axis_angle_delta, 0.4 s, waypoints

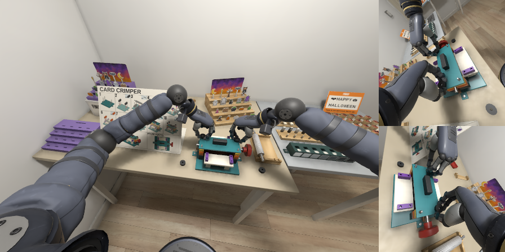R 547 -96 112, 0 -1 -100, 52 86 0, 15, tips 20 32 124, 24 66 126, 5 58 124, -9 40 60, -21 39 54. L 522 57 111, -1 1 -100, -28 96 1, 14, tips 11 -31 124, 24 -56 124, 8 -64 126, -10 -40 61, -21 -40 55. Base. Camera 130 19 523, 72 18 -67, 25 -97 0

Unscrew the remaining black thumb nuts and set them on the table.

right position: -0.2 0.4 0.0; rotation: 0.00 0.01 1.00 41.2; gripper: 0.0; thumb: -0.3 2.0 -0.8; index: -0.3 -1.8 -0.6; middle: 0.1 -0.6 -0.3; ring: -0.1 0.1 -0.2; little: 0.0 0.1 -0.2
left position: 0.5 0.1 0.1; rotation: 0.00 -0.02 1.00 41.1; gripper: 0.2; thumb: 0.7 -1.0 -0.2; index: -0.1 0.1 0.0; middle: -0.2 0.8 -0.2; ring: 0.0 0.0 -0.3; little: 0.0 -0.1 -0.3
